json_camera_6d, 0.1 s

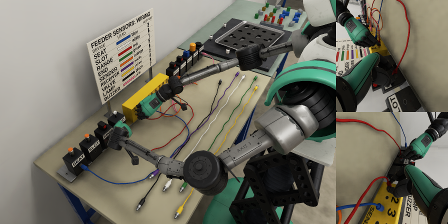R -125 13 1120, -58 27 77, -51 61 -60, 1, tips 16 36 124, 17 59 126, 7 45 63, -10 43 56, -22 42 51. L -221 117 1012, -62 34 71, -54 47 -70, 1, tips 17 -36 124, 18 -59 125, 7 -45 63, -10 -43 56, -22 -42 51. Base. Camera 840, -1 -73 -69
{"right": {"position": [-0.125, 0.013, 1.120], "rotation": [0.634, 0.742, 0.218, -0.513, 0.614, -0.601], "gripper": 0.001, "thumb": [0.016, 0.036, 0.124], "index": [0.017, 0.059, 0.126], "middle": [0.007, 0.045, 0.063], "ring": [-0.010, 0.043, 0.056], "little": [-0.022, 0.042, 0.051]}, "left": {"position": [-0.221, 0.117, 1.012], "rotation": [0.570, 0.814, 0.109, -0.537, 0.470, -0.701], "gripper": 0.001, "thumb": [0.017, -0.036, 0.124], "index": [0.018, -0.059, 0.125], "middle": [0.007, -0.045, 0.063], "ring": [-0.010, -0.043, 0.056], "little": [-0.022, -0.042, 0.051]}, "base": [0.000, 0.000, 0.000]}

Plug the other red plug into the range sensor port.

{"right": {"position": [-0.131, 0.009, 1.126], "rotation": [0.633, 0.743, 0.218, -0.514, 0.614, -0.599], "gripper": 0.000, "thumb": [0.017, 0.064, 0.112], "index": [0.021, 0.031, 0.113], "middle": [0.007, 0.045, 0.063], "ring": [-0.010, 0.043, 0.056], "little": [-0.021, 0.042, 0.051]}, "left": {"position": [-0.228, 0.114, 1.016], "rotation": [0.569, 0.814, 0.112, -0.536, 0.470, -0.701], "gripper": 0.000, "thumb": [0.019, -0.064, 0.111], "index": [0.022, -0.031, 0.111], "middle": [0.007, -0.045, 0.063], "ring": [-0.010, -0.044, 0.056], "little": [-0.022, -0.042, 0.050]}, "base": [0.000, 0.000, 0.000]}
